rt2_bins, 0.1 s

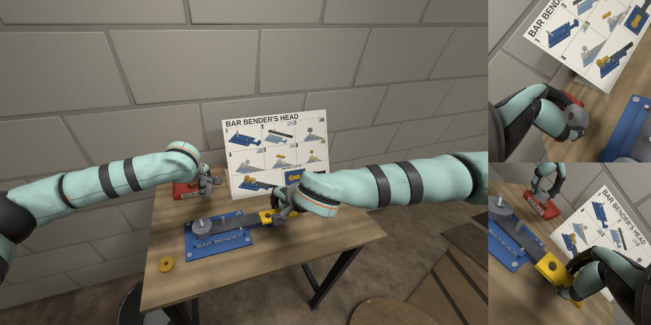R 480 -99 126, 0 0 -100, 97 26 0, 30, tips 13 19 105, 18 62 105, 4 62 105. L 574 117 130, 1 0 -100, -100 5 -1, 34, tips 11 -14 104, 18 -61 105, 3 -60 106. Base. Camera 161 -1 547, 79 -1 -61, -1 -100 0

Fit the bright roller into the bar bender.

0 128 128 128 128 128 128 205 128 128 128 128 128 128 128 128 128 115 118 127 128 128 122 195 128 128 128 128 128 128 128 128 128 128 128 128
